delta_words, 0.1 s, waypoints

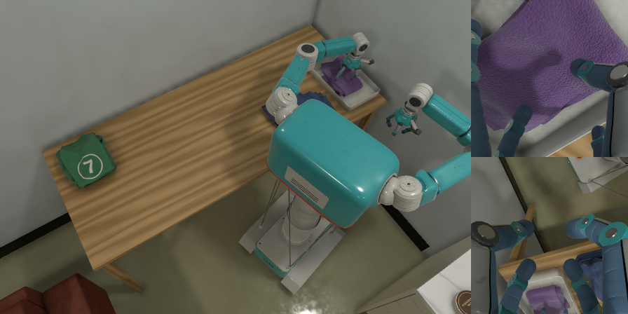R 655 1297 826, 0 100 0, -84 0 54, 42, tips 0 -28 124, 28 0 123, 0 28 123, -28 0 123. L 567 1491 1276, 0 100 0, 52 0 -86, 52, tips 0 33 123, 75 0 122, 0 -33 123, -75 0 123. Base. Camera 2351, 0 88 47, 100 0 0

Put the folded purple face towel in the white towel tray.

R near 1 tipaway 0 open 1i501500500m500499500r500500500 L left 6 up 6 away 9 tipaway 0 open 1t500500500i500500500m500501500r500500500 B500500500
